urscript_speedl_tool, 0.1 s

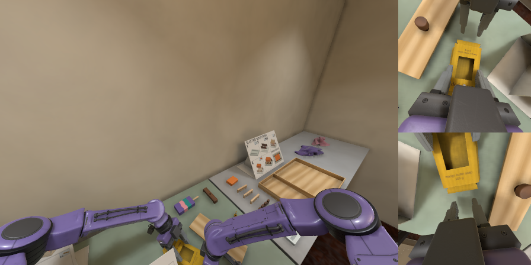R 45 688 272, -6 100 3, 39 0 92, 35. L -70 676 324, 53 82 -23, -40 0 -92, 55. Base. Camera 1587, 0 39 92, 100 0 0

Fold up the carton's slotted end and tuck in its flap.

speedl(in_tool([-0.002, 0.008, 0.003, 0.00, 0.00, 0.00]), a=5) # right
rq_move(161) # right
speedl(in_tool([0.000, 0.000, 0.000, 0.00, 0.00, 0.00]), a=5) # left
rq_move(105) # left
set_base([0.000, 0.000, 0.00])
